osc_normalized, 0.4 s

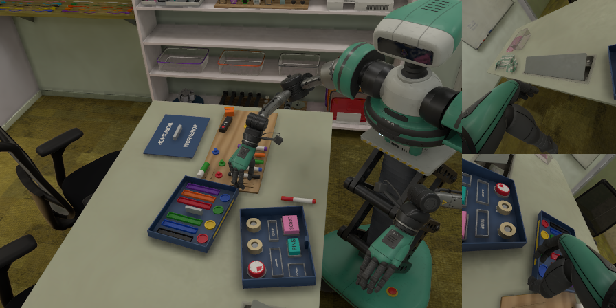R 495 -300 103, 0 1 -100, 97 24 0, 36, tips 15 21 124, 23 72 125, 6 72 125, -10 40 65, -21 39 59. L 552 294 246, 1 0 -100, -100 0 -1, 96, tips 15 12 123, 21 -106 124, 4 -106 125, -13 -107 122, -28 -104 102. Base. Camera 1216 642 1196, -45 -63 -63, -78 62 -6

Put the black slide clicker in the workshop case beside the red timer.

[-0.281, -0.513, 0.001, 0.004, -0.006, -0.385, 0.17, 0.000, 0.000, 0.000, 0.000, 0.000, 0.000, 0.000, 0.000, 0.000, 0.000, 0.000, 0.000, 0.000, 0.000, 0.000, 0.000, 0.000, 0.000, 0.000, 0.000, 0.000, -1.00, 0.000, 0.000, 0.000, 0.000, 0.000, 0.000, 0.000, 0.000, 0.000, 0.000, 0.000, 0.000, 0.000, 0.000, 0.000, 0.000, 0.000, 0.000]
